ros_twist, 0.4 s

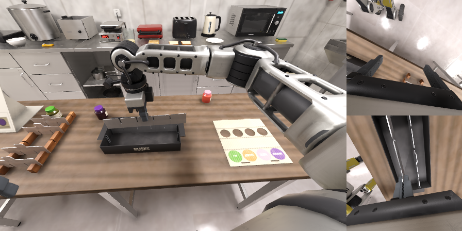R 460 -46 1010, -2 -5 -100, 95 -30 0, 1. L 300 301 1060, 0 0 -100, 0 100 0, 110. Base. Head -20 44. Camera 117 -29 1336, 67 -25 -70, -34 -94 0

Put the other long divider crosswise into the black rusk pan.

right_twist: {linear: {x: 0.015, y: 0.052, z: -0.081}, angular: {x: 0.00, y: 0.00, z: 0.00}}
right_gripper: {position: 0.000}
left_twist: {linear: {x: 0.000, y: 0.000, z: 0.000}, angular: {x: 0.00, y: 0.00, z: 0.00}}
left_gripper: {position: 0.110}
cmd_vel: {linear: {x: 0.000, y: 0.000}, angular: {z: 0.000}}
head: {pan: 0.00, tilt: 0.00}
